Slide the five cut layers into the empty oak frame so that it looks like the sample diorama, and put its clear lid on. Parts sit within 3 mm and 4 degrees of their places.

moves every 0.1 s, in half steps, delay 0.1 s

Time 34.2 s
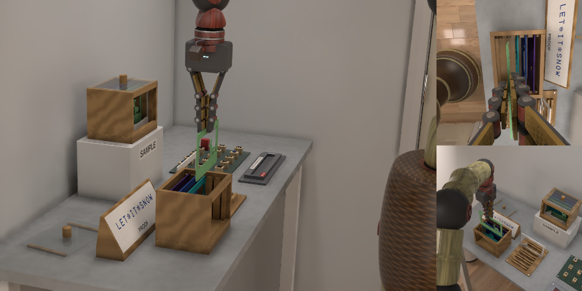C517 R497597623500600501405500530002e592487645

hold
R503496502
hold
hold
hold
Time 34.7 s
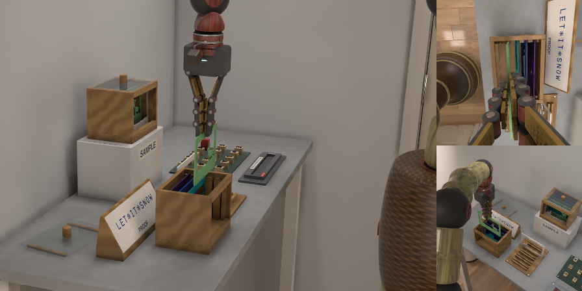C517 R496598622500600500405500530002e591487644

R502506501
R502514501501500498500
R503522502
R503524502
R503526502
R503530502
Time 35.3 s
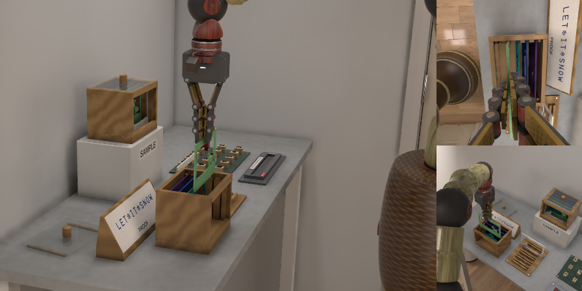C517 R496603622501600501405501530002e589489643

R504538501
R504550501
R503562500
R502570501
R503570502
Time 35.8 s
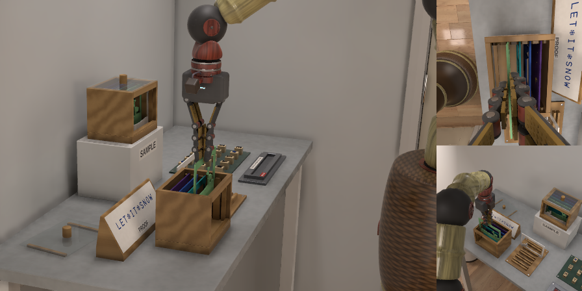C517 R496614622501600501405500530002e585493642

R503562502
R504546501
R504532501
R503516500
R504510501
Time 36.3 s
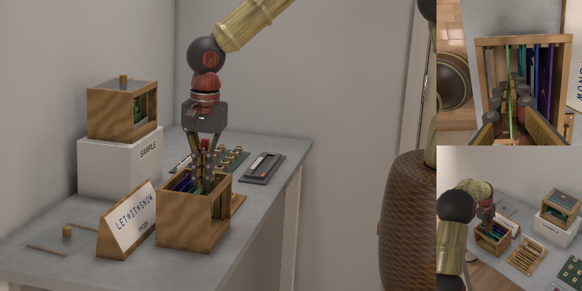C517 R496629622500600501405500530002e580498641

R503504502
R503500502
hold
hold
R503498500500500500510
R503498500500500500503
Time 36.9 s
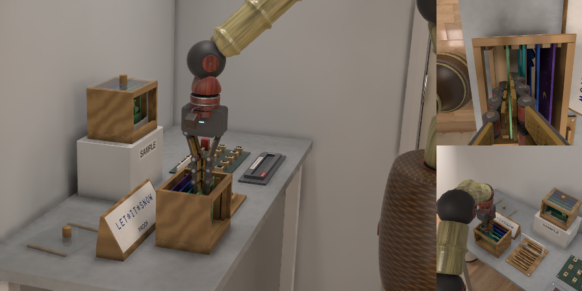C517 R496631622500600500405500530002e579499641

R504486501
R504466501
R500444510
R498434523
R494442550
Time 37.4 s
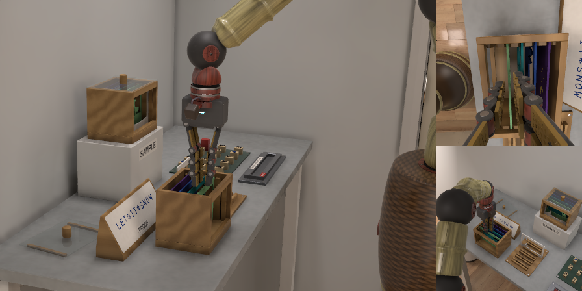C517 R496624623500600500405500530010e581497642

R487462577
R483480599
R482492608
R483496609
R484496607
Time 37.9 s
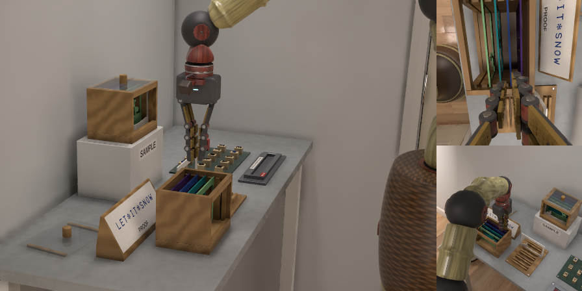C517 R492618644500600500405501530008e582494651

R483496606
R483496606
R485500600
R486504588
R489514571
